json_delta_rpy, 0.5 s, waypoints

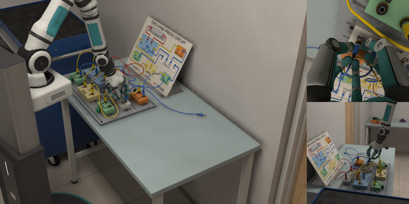R 491 -57 94, 35 -15 -93, 65 75 12, 27, tips 0 -22 147, 22 -7 147, 13 18 147, -16 12 142, -22 -1 143. Base. Camera -770 -1561 1346, 58 59 -55, 71 -70 0

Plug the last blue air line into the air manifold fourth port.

{"arm": {"position": {"x": -2.0, "y": 1.0, "z": 0.8}, "rotation": {"roll": -0.1, "pitch": -0.2, "yaw": 0.0}, "grip": 0.19, "thumb": {"thumb_x": 0.0, "thumb_y": -1.0, "thumb_z": 0.0}, "index": {"index_x": -0.3, "index_y": -0.1, "index_z": 0.2}, "middle": {"middle_x": 0.1, "middle_y": 0.2, "middle_z": 0.0}, "ring": {"ring_x": 0.4, "ring_y": 5.7, "ring_z": 4.9}, "little": {"little_x": -0.7, "little_y": -2.6, "little_z": 3.4}}, "base": {"forward": 0.1, "left": -0.1, "turn_left": -0.1}}
